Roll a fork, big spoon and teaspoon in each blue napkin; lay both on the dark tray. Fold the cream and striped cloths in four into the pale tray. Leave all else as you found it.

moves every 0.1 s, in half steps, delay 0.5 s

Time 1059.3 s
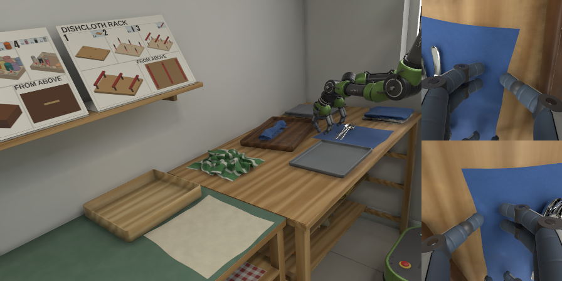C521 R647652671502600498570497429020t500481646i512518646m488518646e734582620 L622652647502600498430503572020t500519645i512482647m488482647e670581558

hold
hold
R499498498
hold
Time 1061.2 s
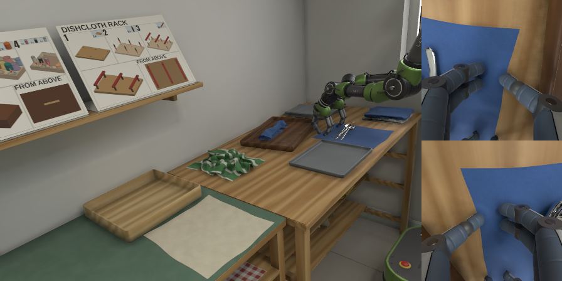C521 R647654672501600498570498429019t500481645i512518646m488518646e734582620 L622654647501600499430502572020t500518645i512482647m488482647e670581558

R503504496t500504500i500495500m500495500 Lt500497501i500505500m500505500
R504504495 L506506494
R506504494i500495500 L507506492t500496501i500505500m500505500
R508504493t500504501i500495500m500495500 L509506491t500495500i500505500m500505500
R510504492i500495500m500495500 L508506489t500495500i500505500m500505500
R509504491t500504500i500495500m500495500 L509506491t500495500i500505500m500505500
R509506491t500505500i500495500m500495500 L509504491t500496501i500505500m500505500
R509504491t500505500i500495500m500495500 L509504491t500496500i500505500m500505500
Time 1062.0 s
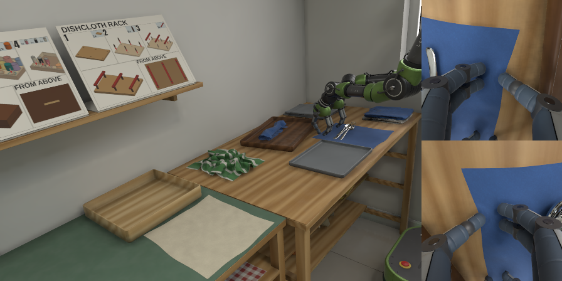C521 R647654671501600498570498429014t500484645i512515647m488515647e734582620 L621653647501600499430501572015t500516645i512485647m488485647e670581558

R508504493i500495500m500495500 L507506492t500495500i500506500m500506500
Rt500504500i500495500m500495500 L505506493t500495500i500506500m500506500
Rt500504500i500495500m500495500 Lt500499500i500506499m500507499
R505506497t500505500m500495500 Lt500494498i500506498m500506498
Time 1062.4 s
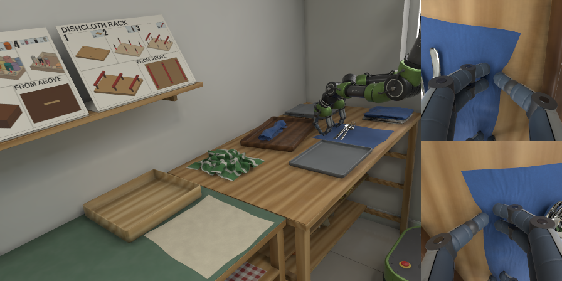C521 R647654671501600498570498429004t500488645i512509647m488510647e734582620 L622653646501600499430501572003t500511645i512490647m488490647e670582557

R503506498t500504498i500496498m500496498 Lt500487494i500510495m500511495
Rt500511495i500490496m500491496 Lt500481491i500514493m500514493
Rt500517491i500485493m500487493 Lt500481490i500514493m500515492
Rt500518491i500485493m500486493 Lm500515493
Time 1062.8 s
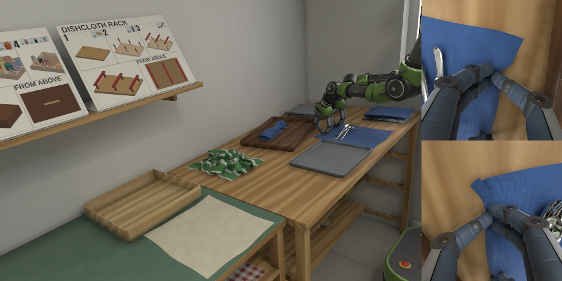C521 R648654670501600498570498429000t500493645i512505647m488505647e735583619 L623653646501600499430502572000t500508646i512494648m488493648e671582557

Rt500517491
hold
Rm500488494
hold
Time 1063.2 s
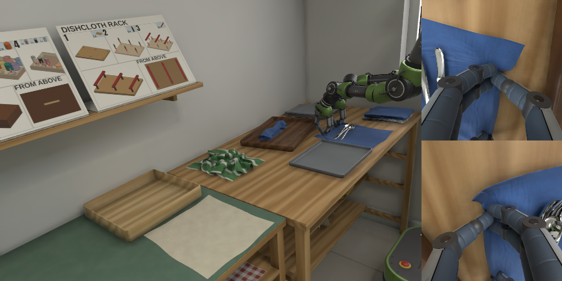C521 R648654670501600498570498429000t500494646i512503647m488502647e735583619 L623653646501600499430502572000t500507646i512499646m488495647e671582557

hold
R503500498502500499500 L503500496
R505494497503500501500 L504496495501500502500
R507486496506500503500t500515492 L506488494503500505500
